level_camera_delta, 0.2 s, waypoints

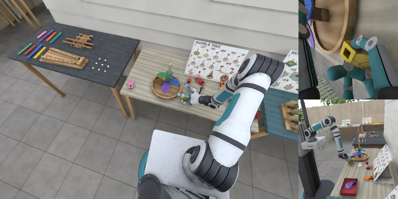R 283 879 506, -59 62 51, -1 64 -77, 85, tips 0 -107 139, 23 -8 148, -12 -17 93, -15 19 148, -97 -32 140. Camera 1649, 0 88 48, 100 0 0

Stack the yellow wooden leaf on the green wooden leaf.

R497456501493505496485t500500500i486508493m500500500r512489493l500500500
